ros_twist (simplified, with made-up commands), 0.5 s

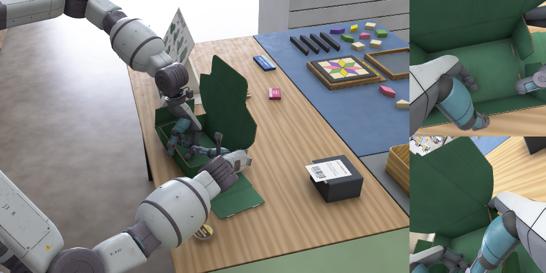R 752 -87 75, -10 94 -32, 93 -3 -37, 119, tips 22 -24 146, 30 141 147, 5 141 148. L 652 -5 42, -51 -40 -76, -76 -20 62, 38, tips 21 -16 154, 22 -95 154, 9 -54 93. Base. Camera 302 -1141 941, 29 76 -58, 92 -38 -4

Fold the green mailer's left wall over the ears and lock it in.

right_twist: {linear: {x: -0.029, y: -0.003, z: -0.055}, angular: {x: -0.05, y: -0.35, z: -0.09}}
right_gripper: {position: 0.119}
right_thumb: {thumb_x: 0.000, thumb_y: 0.000, thumb_z: 0.000}
right_index: {index_x: 0.000, index_y: -0.005, index_z: 0.002}
right_middle: {middle_x: 0.000, middle_y: 0.000, middle_z: 0.000}
left_twist: {linear: {x: 0.000, y: 0.000, z: 0.000}, angular: {x: 0.00, y: 0.00, z: 0.00}}
left_gripper: {position: 0.056}
left_thumb: {thumb_x: 0.001, thumb_y: -0.001, thumb_z: -0.002}
left_index: {index_x: 0.000, index_y: 0.000, index_z: 0.000}
left_middle: {middle_x: 0.000, middle_y: 0.000, middle_z: 0.000}
cmd_vel: {linear: {x: 0.000, y: 0.000}, angular: {z: 0.000}}
